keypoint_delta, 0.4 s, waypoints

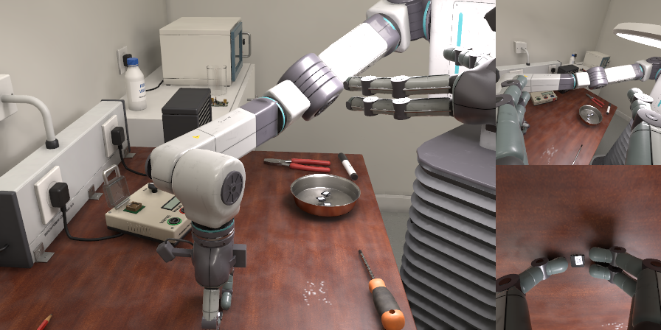R -51 509 544, 0 100 0, 8 0 100, 24, tips 0 -21 129, 12 20 130, -12 20 130. L 181 124 514, -47 7 88, 86 -20 48, 126, tips 0 75 145, 12 -74 147, -12 -74 147. Camera 508, 0 42 91, 100 1 0

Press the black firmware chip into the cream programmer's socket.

R500502501500501504499501494t500504500i500497500m500497500 L500500500500501500500501500
